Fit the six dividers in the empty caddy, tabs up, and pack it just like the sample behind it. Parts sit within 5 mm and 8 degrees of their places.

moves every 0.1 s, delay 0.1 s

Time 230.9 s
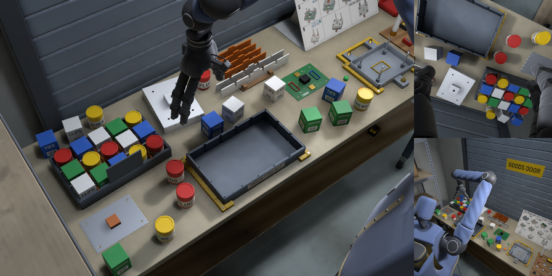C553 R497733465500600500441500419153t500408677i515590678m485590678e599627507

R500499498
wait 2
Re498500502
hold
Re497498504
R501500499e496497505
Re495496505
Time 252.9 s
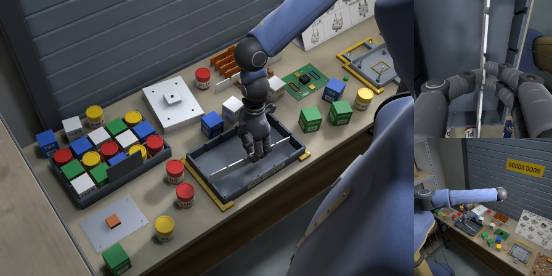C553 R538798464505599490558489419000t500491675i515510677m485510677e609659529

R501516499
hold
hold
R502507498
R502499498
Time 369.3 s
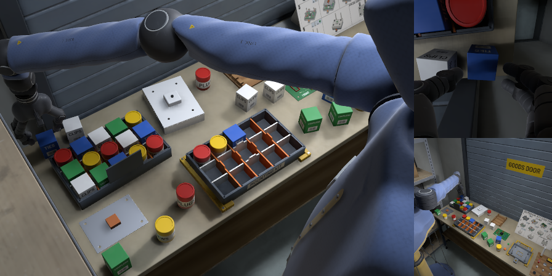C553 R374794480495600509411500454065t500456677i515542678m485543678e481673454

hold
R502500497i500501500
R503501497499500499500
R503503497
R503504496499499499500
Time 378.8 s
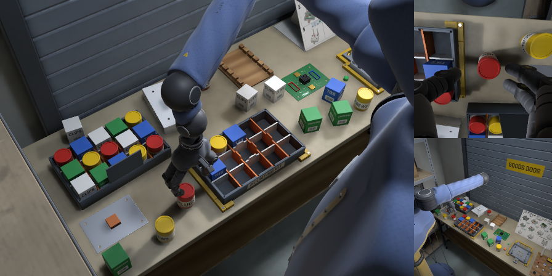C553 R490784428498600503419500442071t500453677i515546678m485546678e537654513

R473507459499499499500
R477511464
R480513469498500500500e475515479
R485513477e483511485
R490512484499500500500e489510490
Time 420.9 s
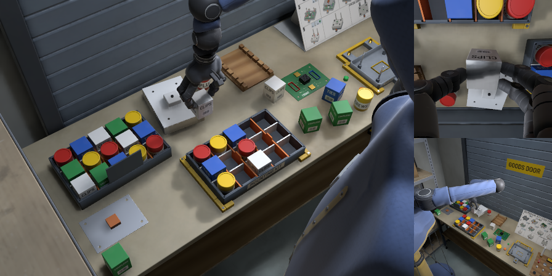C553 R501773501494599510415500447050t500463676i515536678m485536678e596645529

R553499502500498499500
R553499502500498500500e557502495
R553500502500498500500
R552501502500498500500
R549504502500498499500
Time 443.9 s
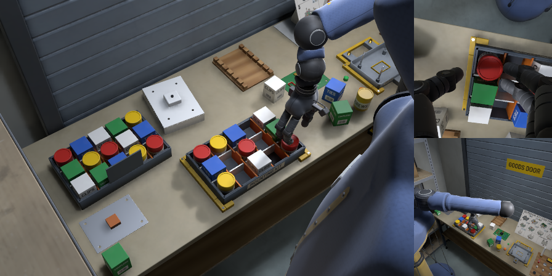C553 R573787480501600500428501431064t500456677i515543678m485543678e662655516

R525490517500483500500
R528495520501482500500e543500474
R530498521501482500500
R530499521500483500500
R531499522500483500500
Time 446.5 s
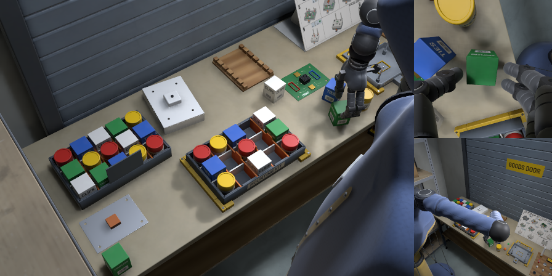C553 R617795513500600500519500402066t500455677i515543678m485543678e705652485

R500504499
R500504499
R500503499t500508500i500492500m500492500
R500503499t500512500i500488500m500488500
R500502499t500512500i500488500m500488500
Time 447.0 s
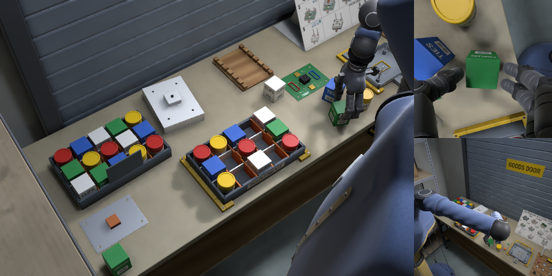C553 R617798514500600500519500402059t500459677i515540678m485540678e704652486

Rt500502500i500499500m500499500
R500499499t500505498i500497499m500497499
R500499499t500509497i500495498m500495498
Ri500493498m500493498
Rt500510498i500492499m500492499
Ri500492499m500492499
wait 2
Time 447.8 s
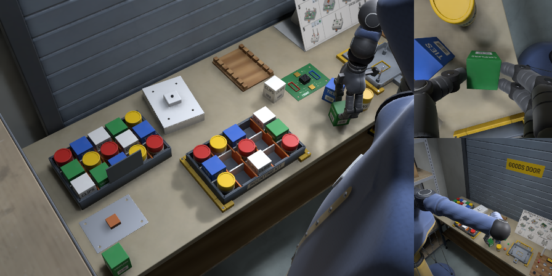C553 R617798514500600500519500402050t500463676i515536678m485536678e704652486

R500496499
R500492499
R501483498
R501475498
R498466498e511498489
R495460497500499500500e510500489
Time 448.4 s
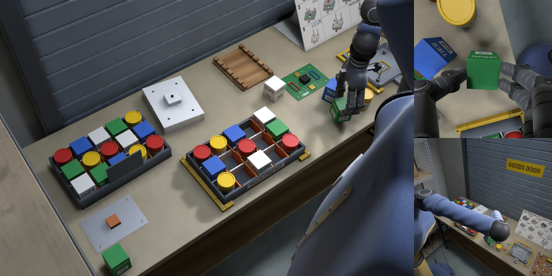C553 R618794514500600500519500402050t500463676i515536678m485536678e706651484

R487462495500498500500e503499497
R479467494500497500500e495499506
R467476492500495500500e484503517
R459485490500493499500
R452492488500492499500
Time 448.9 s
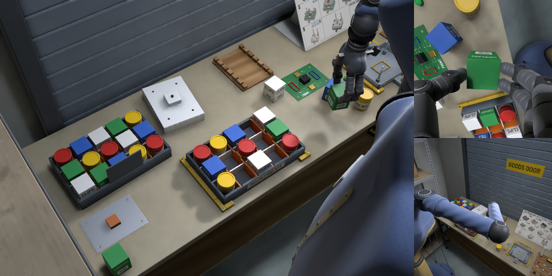C553 R609774511499600501523501403050t500463676i515536678m485536678e706651484

R448496486499492499500
R446498485499492500500
R446499485500492500500
R447498485500491500500
R447497485500491501500
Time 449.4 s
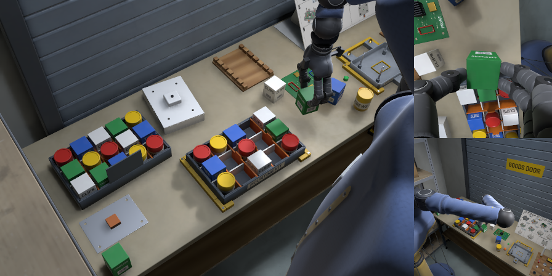C553 R581773505501600500538500407050t500463676i515536678m485536678e682652505

R447498486500492501500
R448500485500492500500
R450502486500492500500e445502523
R454504488500493501500e451499518
R463504489500494501500e461501512
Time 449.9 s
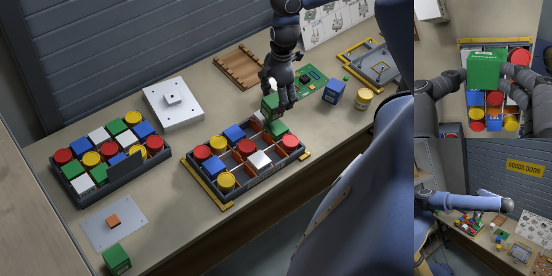C553 R552774498501600500552500415050t500463676i515536678m485536678e650653521

R472504491500495501500e470502508
R483504494e480502504
R491503496500499500500e490504502
R497501497e497504500
Re502499500
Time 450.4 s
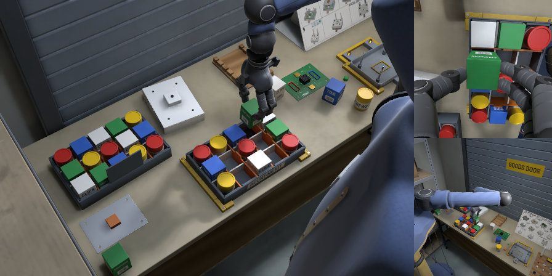C553 R538777494500600500558500419050t500463676i515536678m485536678e634654526

R500499499501500501500
hold
hold
R501506498499500500500
R501513498
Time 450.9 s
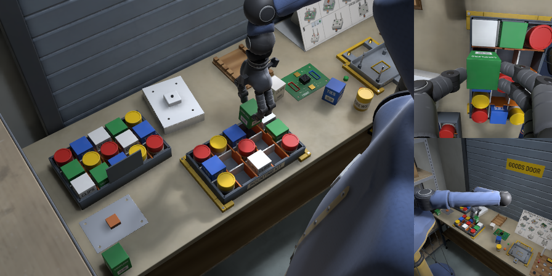C553 R538777494500600501558501419050t500463676i515536678m485536678e633654526

R500517498499500500500
R500519498
R500520498
R500519499
R500520499
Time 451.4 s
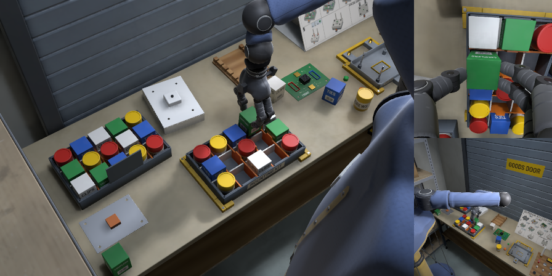C553 R538787494500600499558499419050t500463676i515536678m485536678e631657526

R501520499
R501515499
R500509498
R500503498
hold
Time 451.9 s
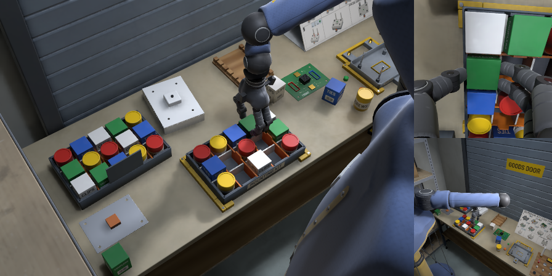C553 R538797494500600499558499419050t500463676i515536678m485536678e629661526

hold
hold
Rt500507499i500494499m500494499
R500497499t500502500i500498500m500498500
Rt500499500i500501500m500501500
Rt500498500i500502500m500502500
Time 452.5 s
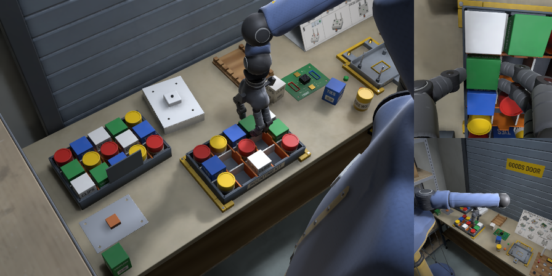C553 R538797494500600499558499419051t500462677i515536678m485536678e629661526

Rt500497500i500503500m500503500
Rt500496500i500504500m500504500
Rt500495500i500506500m500506500
hold
R500495498t500497500i500503500m500503500
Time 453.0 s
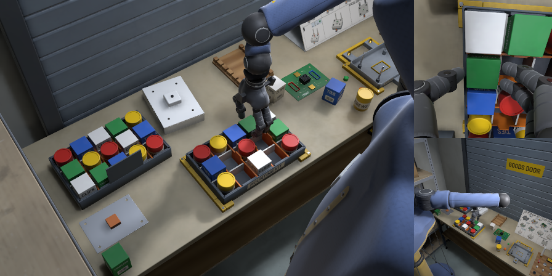C553 R538797494500600499558499419062t500457677i515542678m485542678e629661526

R500490498
R498484495
R495479491t500497500i500503500m500503500
R489477485t500497500e492492503
R483479478i500503500m500503500e481494504
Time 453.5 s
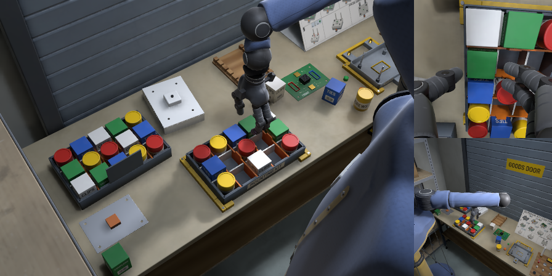C553 R536790492499600499558500419068t500454677i515544678m485544678e629659526

R476483470e469499505
R471488465e459500505
R468494460499499500500
R466498458
R466499457
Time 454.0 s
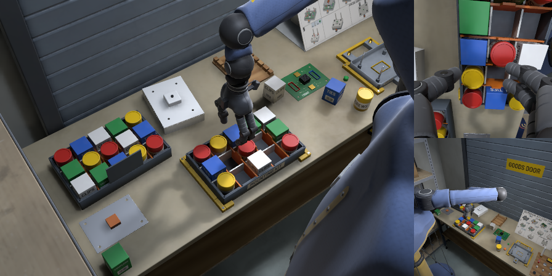C553 R521784475499600499559499419071t500453677i515546678m485546678e610658529

R466498457e442505496
R466498457
R465498458
R466499458
R466499457e446505487
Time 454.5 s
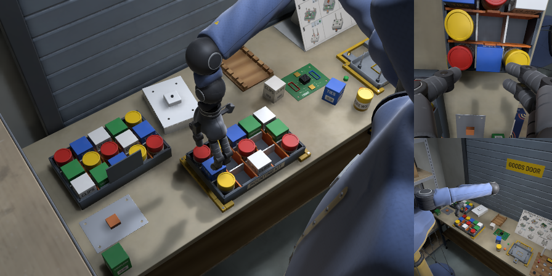C553 R502784452499600498559499419071t500452677i515546678m485546678e577662526

R466499457e440492483
R465498458500499501500e439486479
R465498458e446494478
R466498458
R466499458
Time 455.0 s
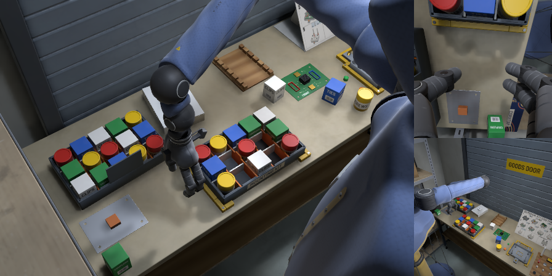C553 R483784430498600498559500420071t500452677i515546678m485546678e543659515

R466499458
R466498457e453497470
R465498457e450482466
R465498458e453487463
R466500458500499501500e461501465
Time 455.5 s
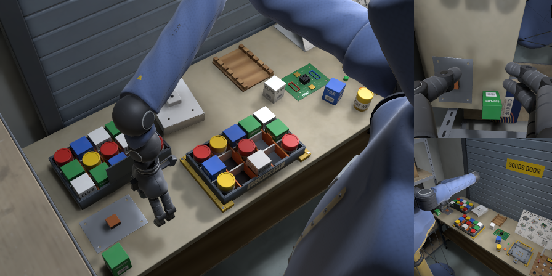C553 R464784407498600498559499420072t500452677i515546678m485546678e515658498

R467503458e466507467
R468505461
R471509465
R476513469
R482514476
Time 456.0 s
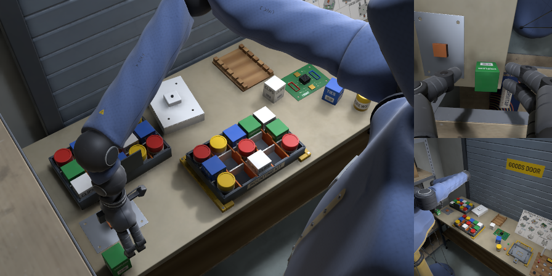C553 R446787387498600498560499420072t500452677i515546678m485546678e496661479

R487512483
R493509491
R498506495
R500502498500500501500
hold
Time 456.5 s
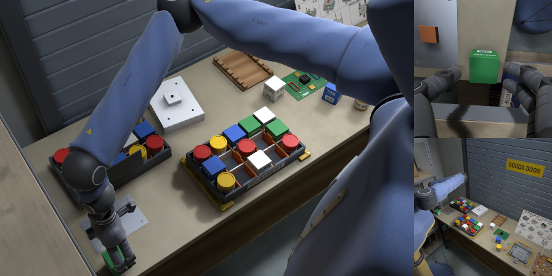C553 R441793381498600498560500420072t500452677i515546678m485546678e490666471

hold
Rt500502500i500498500m500498500
R500501498
R501503497t500501500i500499500m500499500
R501504497t500502500i500498500m500498500
R501504498t500501500i500499500m500499500
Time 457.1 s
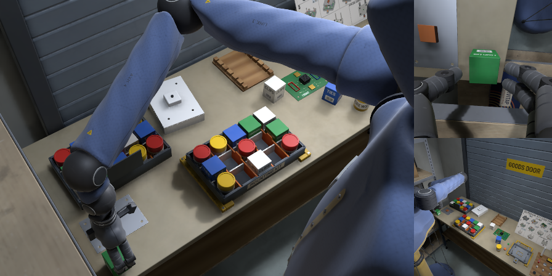C553 R441794380497600498560500420069t500454677i515545678m485545678e490667470

R500504498500499500500t500503500i500498500m500498500
R500504497t500501500
R500504497
R501504498t500502500i500498500m500498500
R501505499t500510500i500490500m500490500
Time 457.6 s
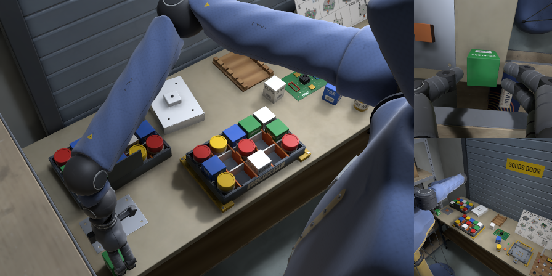C553 R441796380498600498561500421065t500456677i515543678m485543678e490669470

R501505499t500512500i500488500m500488500e499502498
Rt500507500i500493500m500493500
Rt500502499i500500499m500500499
Rt500505498i500497499m500497499
R500500499t500509497i500494498m500494498
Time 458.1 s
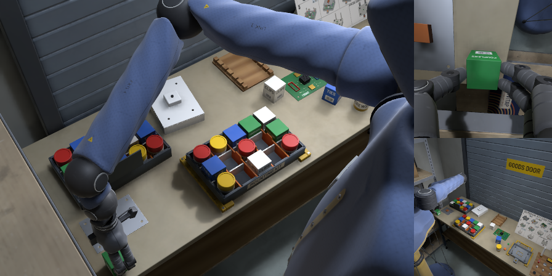C553 R441799380498600498561500421052t500462677i515537678m485537679e489669469

hold
Rt500510498i500492499m500492499
Ri500492499m500492499
hold
hold
R501500499
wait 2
R501497498
R501492498
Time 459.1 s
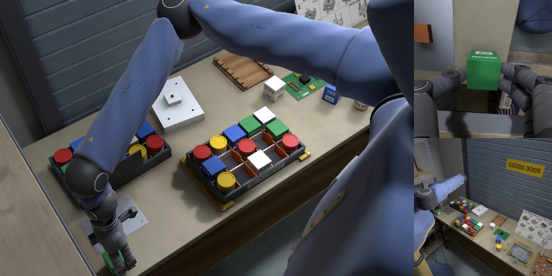C553 R441799380498600498561500421050t500464676i515536678m485536678e490669469

R501483499
R501474499
R501465500
R504460501
R510462506
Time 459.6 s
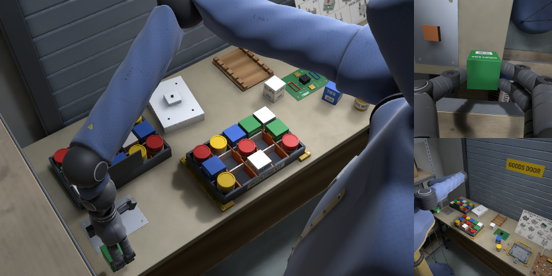C553 R442786380497600498561500421050t500464676i515536678m485536678e490663471

R517467510e511478516
R524476518e514468520
R531484523
R538492528e526480529
R541496530500501500500e530486531
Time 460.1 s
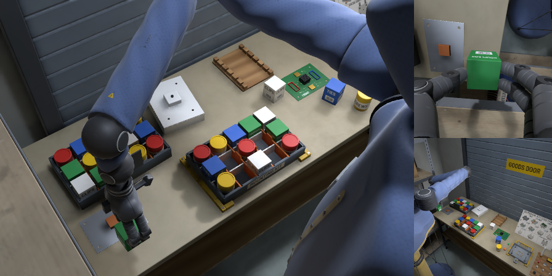C553 R454773390497600498561500421050t500464676i515536678m485536678e497649481

R543499531e534494533
R543500532
R543499532
R543499531
R543499531501501499500e543499530
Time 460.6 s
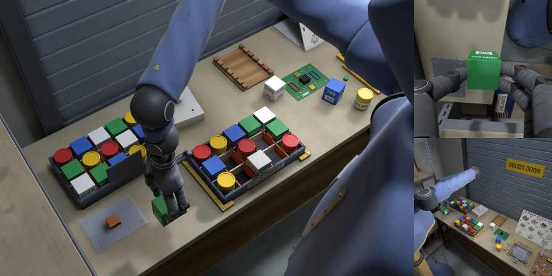C553 R475773406496600498560501420050t500464676i515536678m485536678e516645499

R542500532e545496529
R542499531
R542498532
R544500531
R543499532500501499500e561501525
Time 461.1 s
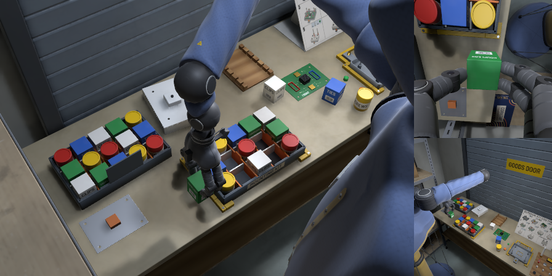C553 R501773426496600498560501420050t500464676i515536678m485536678e542645515

R542500531e563499522
R541501530e568503520
R539504528e569512517
R534506526e564512513
R528507520
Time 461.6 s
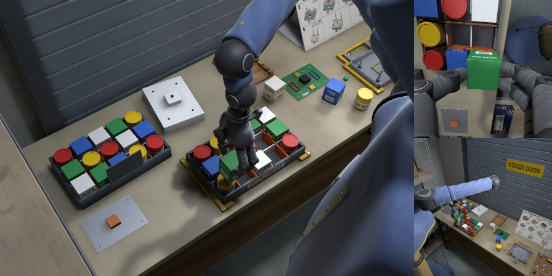C553 R523775443497600498559500419050t500464676i515536678m485536678e577647527

R521506514
R513506508
R506504504
hold
hold
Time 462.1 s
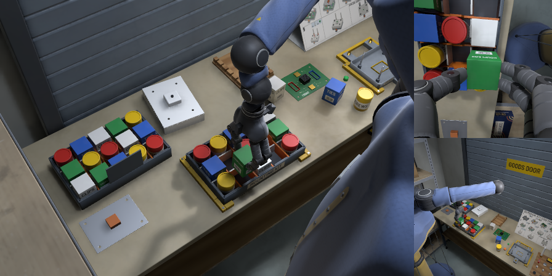C553 R531778449497600498559500419050t500464676i515536678m485536678e594650529

hold
R500505499
R500512499500501500500
R499517499
R499519499499500500500
